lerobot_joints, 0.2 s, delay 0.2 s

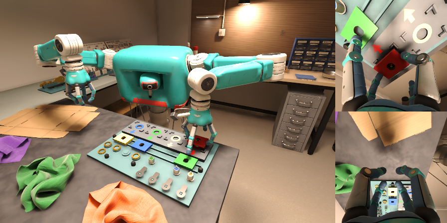R joints 97 47 -62 100 102 -102 -49, 446 -123 952, 1 -1 -100, -58 82 -1, 32, tips 0 -23 123, 23 0 123, 0 23 123, -23 0 123. L joints 74 84 -62 117 -83 88 -49, 419 347 853, 0 0 -100, -17 -99 0, 59, tips 0 36 123, 80 0 120, 0 -36 123, -75 0 122. Torso joints 305. Base. Camera 919 432 1221, -83 -33 -46, -36 93 -3
{"right_j1.pos": 97.4, "right_j2.pos": 46.9, "right_j3.pos": -61.9, "right_j4.pos": 100.3, "right_j5.pos": 101.6, "right_j6.pos": -102.0, "right_j7.pos": -49.2, "right_grip.pos": 26, "right_thumb_x.pos": 0.0, "right_thumb_y.pos": -23.2, "right_thumb_z.pos": 123.1, "right_index_x.pos": 22.7, "right_index_y.pos": 0.0, "right_index_z.pos": 123.4, "right_middle_x.pos": 0.0, "right_middle_y.pos": 22.7, "right_middle_z.pos": 123.4, "right_ring_x.pos": -23.3, "right_ring_y.pos": 0.0, "right_ring_z.pos": 123.3, "left_j1.pos": 74.1, "left_j2.pos": 83.6, "left_j3.pos": -62.3, "left_j4.pos": 116.8, "left_j5.pos": -83.2, "left_j6.pos": 87.8, "left_j7.pos": -49.1, "left_grip.pos": 46, "left_thumb_x.pos": 0.0, "left_thumb_y.pos": 35.7, "left_thumb_z.pos": 122.9, "left_index_x.pos": 79.7, "left_index_y.pos": 0.0, "left_index_z.pos": 120.3, "left_middle_x.pos": 0.0, "left_middle_y.pos": -36.3, "left_middle_z.pos": 122.8, "left_ring_x.pos": -75.3, "left_ring_y.pos": 0.0, "left_ring_z.pos": 121.9, "t1.pos": 305.5, "forward.pos": 0.0, "left.pos": 0.0, "turn_left.pos": 0.0}

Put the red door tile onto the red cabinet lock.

{"right_j1.pos": 97.4, "right_j2.pos": 46.9, "right_j3.pos": -61.9, "right_j4.pos": 100.3, "right_j5.pos": 101.6, "right_j6.pos": -102.0, "right_j7.pos": -49.3, "right_grip.pos": 26, "right_thumb_x.pos": 0.0, "right_thumb_y.pos": -23.1, "right_thumb_z.pos": 123.1, "right_index_x.pos": 23.1, "right_index_y.pos": 0.0, "right_index_z.pos": 123.5, "right_middle_x.pos": 0.0, "right_middle_y.pos": 23.1, "right_middle_z.pos": 123.5, "right_ring_x.pos": -23.1, "right_ring_y.pos": 0.0, "right_ring_z.pos": 123.5, "left_j1.pos": 73.5, "left_j2.pos": 83.4, "left_j3.pos": -62.5, "left_j4.pos": 116.8, "left_j5.pos": -83.5, "left_j6.pos": 87.3, "left_j7.pos": -49.2, "left_grip.pos": 35, "left_thumb_x.pos": 0.0, "left_thumb_y.pos": 21.9, "left_thumb_z.pos": 119.1, "left_index_x.pos": 79.4, "left_index_y.pos": 0.0, "left_index_z.pos": 120.5, "left_middle_x.pos": 0.0, "left_middle_y.pos": -16.6, "left_middle_z.pos": 116.8, "left_ring_x.pos": -75.3, "left_ring_y.pos": 0.0, "left_ring_z.pos": 121.4, "t1.pos": 305.5, "forward.pos": 0.0, "left.pos": 0.0, "turn_left.pos": 0.0}
